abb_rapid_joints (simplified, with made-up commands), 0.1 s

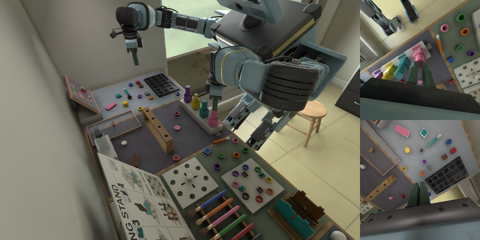R joints 131 48 -82 90 97 -105 63, 549 -298 235, 0 1 -100, -34 -94 -1, 4. L joints 143 27 -103 134 -78 74 63, 326 80 142, 0 0 -100, 64 77 0, 12. Torso joints 345. Base. Camera 728 602 666, -30 -67 -68, -90 43 -3
T_ROB_R: MoveAbsJ [130.6,48.4,-81.7,90.4,96.9,-104.8,63.0], v10, fine, tool0;
T_ROB_R: g_MoveTo 3.6;
T_ROB_L: MoveAbsJ [143.2,27.2,-103.4,134.0,-77.6,74.3,63.3], v10, fine, tool0;
T_ROB_L: g_MoveTo 12.0;
Set_torso [345.5];
Set_base [0.0,0.0,0.0];

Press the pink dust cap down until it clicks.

T_ROB_R: g_MoveTo 6.8;
T_ROB_L: MoveAbsJ [143.0,26.7,-105.2,134.2,-79.2,72.9,63.7], v80, fine, tool0;
